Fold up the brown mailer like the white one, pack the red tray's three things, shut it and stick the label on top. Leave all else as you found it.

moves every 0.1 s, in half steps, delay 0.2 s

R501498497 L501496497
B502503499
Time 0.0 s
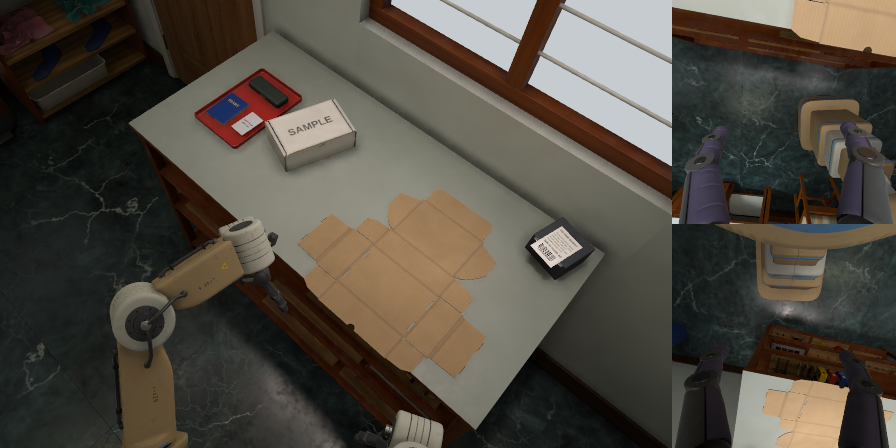C559 R537751277500600500414500551126t500426646i500574647e571678230 L465761363500600500586500449126t500575646i500426647e432691320

L500498496 B506510496
B513520492
B519530489
B525539485
B530546482
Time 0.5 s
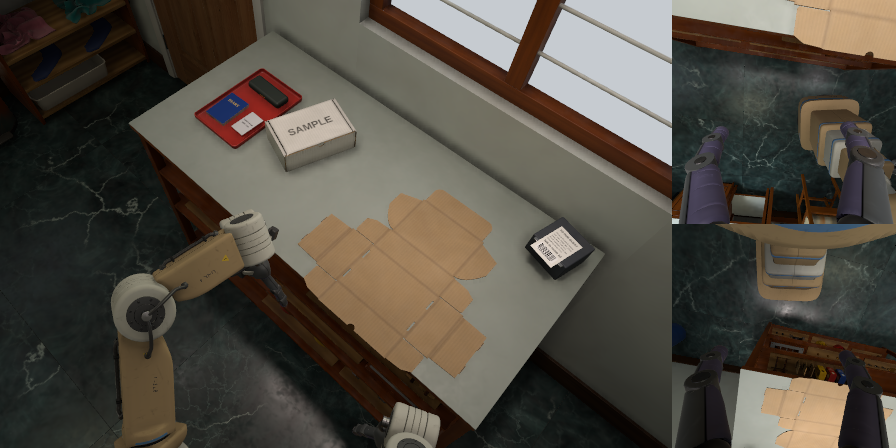C559 R535751284500600500415500553126t500426646i500574647e567678237 L464761371500600500585500447126t500575646i500426647e430691329

B534551480
B537555479
B539559477
B538557478
B536555479
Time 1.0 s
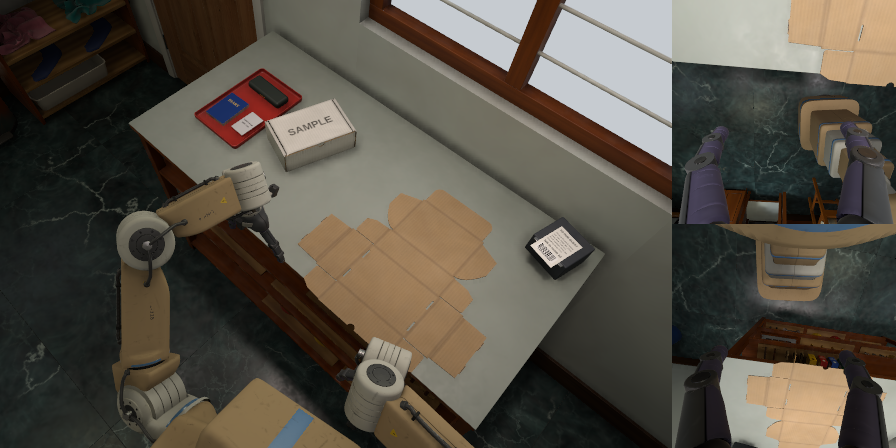C559 R525751310500600500419500559126t500426646i500574647e555678260 L462762402500600500581500441126t500575646i500426647e425691362

B534552480
B531548482
B527541484
B521532488
B514522492
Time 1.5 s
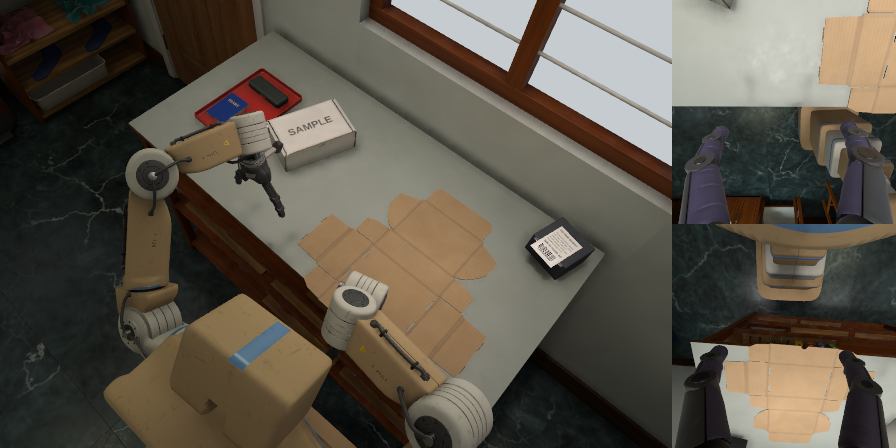C559 R518751336500600500424500564126t500426646i500574647e545678283 L461762432500600500576500436126t500575646i500426647e422691394

B507512496
hold
R500498493
hold
hold
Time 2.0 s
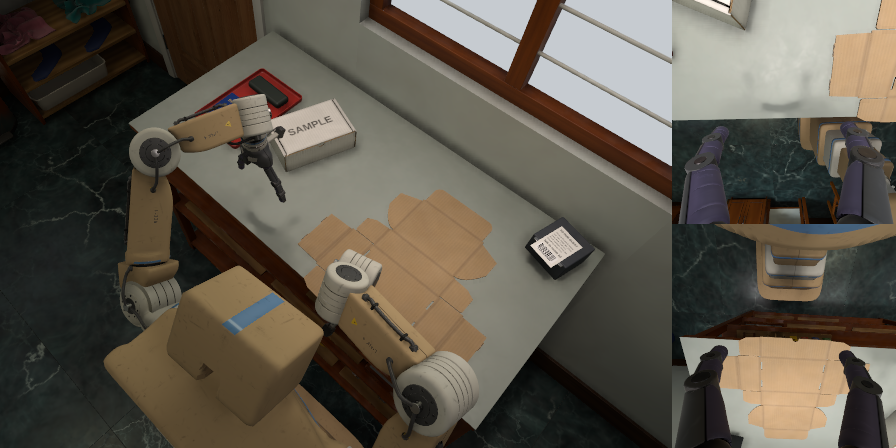C559 R517750341500600500425500566126t500426646i500574647e543677289 L461761438500600500575500434126t500575646i500426647e421691401

hold
hold
hold
hold
R500500497 L500498497
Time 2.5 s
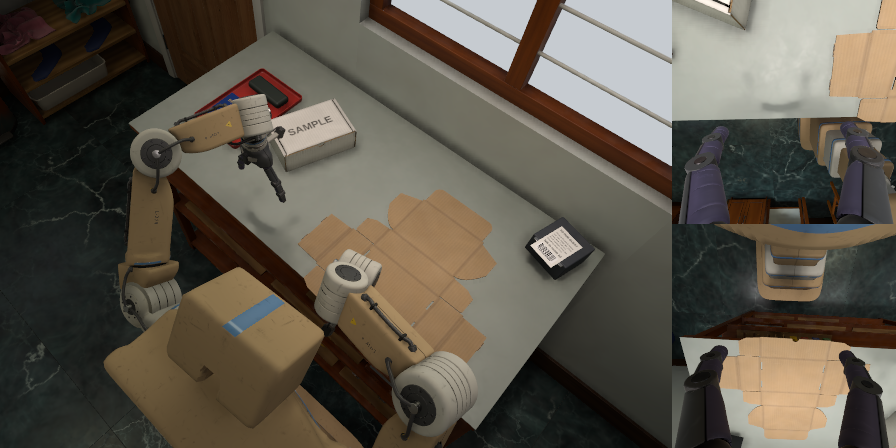C559 R517751341500600500425500566126t500426646i500574647e542678289 L461761438500600500575500434126t500575646i500426647e421691401

Re503496508 L500500497e502498506
Re507492510 Le499494508
Re511486512 Le497488510
R499500496e512486513 Le497488512
Re514482515 Le495484514
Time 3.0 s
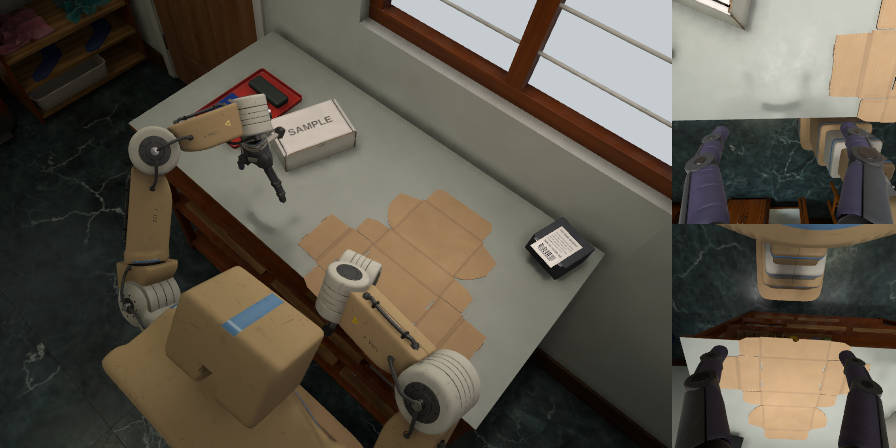C559 R517751341500600500425500566126t500426646i500574647e544676290 L461762438500600500576500434126t500575646i500426647e420689402

Re513480518 Le495482514
Re513480518 Le495482514
Re513480518 Le498482514
Re511478517 Le498480514
Re511478517 Le500480513
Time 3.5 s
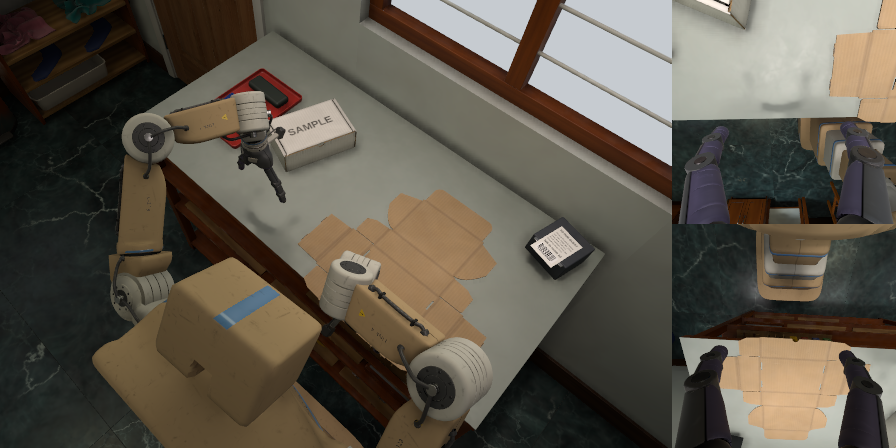C559 R517751341500600500425500566126t500426646i500574647e547670294 L461762438500600500575500434126t500575646i500426647e418684406

Re509478518 Le500480513
Re509478518 Le500478513
Re508480517 Le501480512
R500496497e507482515 Le503482510
Re505486514 L499496496e503488508
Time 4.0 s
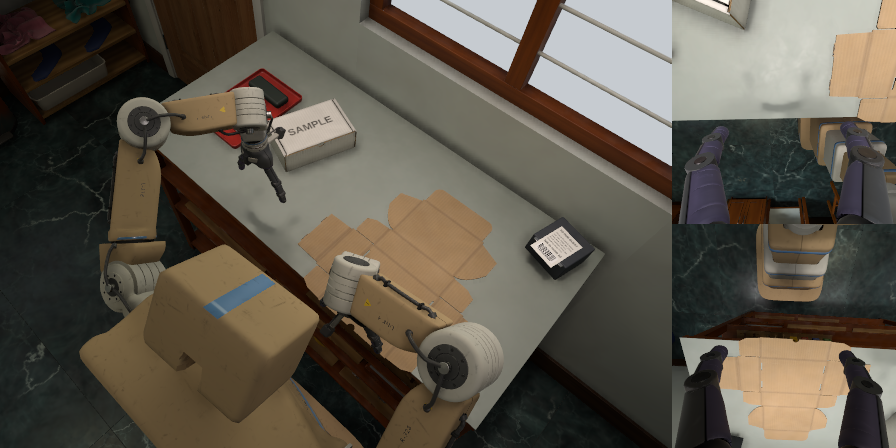C559 R517751341500600500425500566126t500426646i500574647e549664298 L461762438500600500575500434126t500575646i500426647e417678408

Re503490510 Le505490506
Re502492509 Le504492505
hold
hold
hold
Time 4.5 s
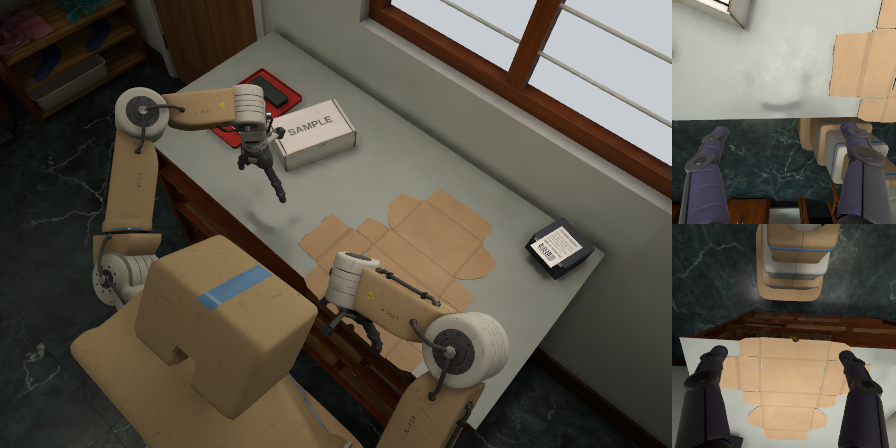C559 R517751341500600500425500566126t500426646i500574647e550661300 L461762438500600500576500434126t500575646i500426647e417676410

L500494497
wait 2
R577500525506500501500t500505500i500494500 L521506494499470498500t500495500i500505500
R651504553510500500500t500512500i500488500 L541516491496442495500
R687510564511500502500t500511500i500489500e560524477 L557522489495428494500t500495500i500505500
R673516559513500500500t500509499i500490499e544528489 L556522490495428494500t500496500i500504500
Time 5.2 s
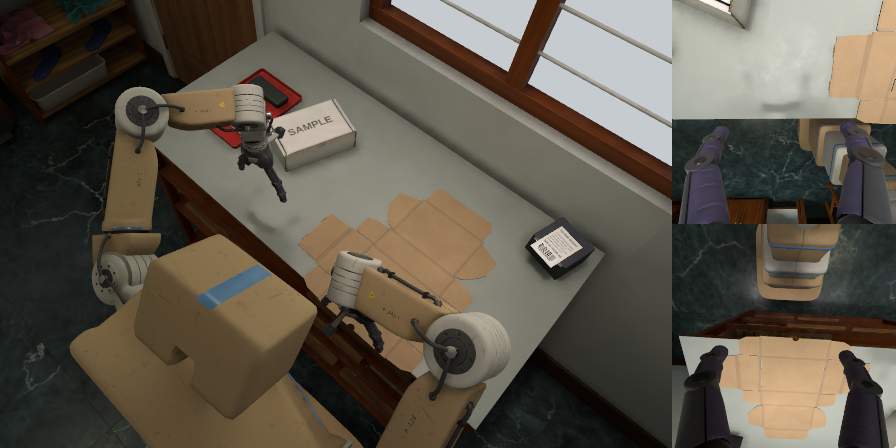C559 R526751345500600502425499566124t500429646i500570647e557663297 L464763438501600499584499445126t500571646i500429647e420678411

R658522556514500499500t500507500i500489500e537536499 L550520490495426494500t500492502i500513503
R646528550514500499500t500506500i500489500e533544510 L550518490495426494500t500499500i500501500
R631534543513500498500t500506500i500488500e532556516 L552516488495426494500t500492502i500514502
R617540539515500496500t500506500i500490500e533570520 L553516487495426494500t500503499i500496499
R601548534516500498500t500507500i500496500e529572518 L554516489495424494500i500495498
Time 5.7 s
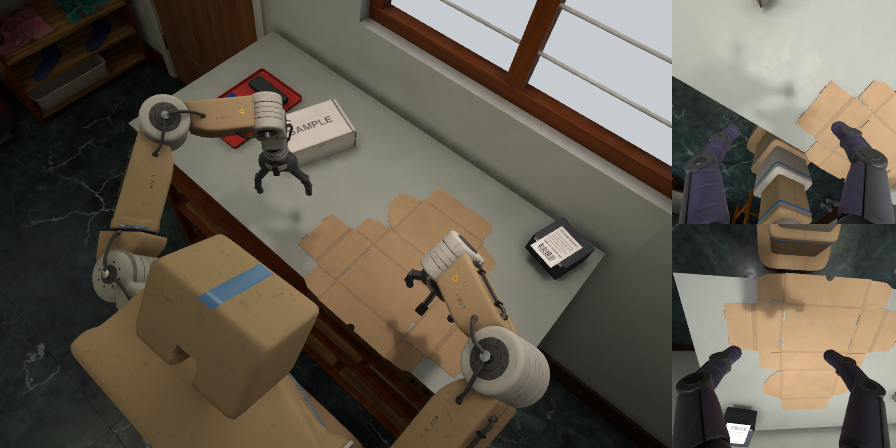C559 R568757360498599512425491565091t500444646i500552647e567673297 L478769436507600497600493507110t500565647i500438648e427685413

R586550527514500499500t500508500i500497500e522572519 L553514490495426494500i500492498
R569554521514500499500t500502500i500499500e521570514 L552510488495426494500t500501499
R549558515514500499500t500505500i500484498 L552508488495428494500
R532564509514500499500t500501500i500499500 L556506488491428494500
R517572502512500499500t500503500i500502500 L559504488486428495500
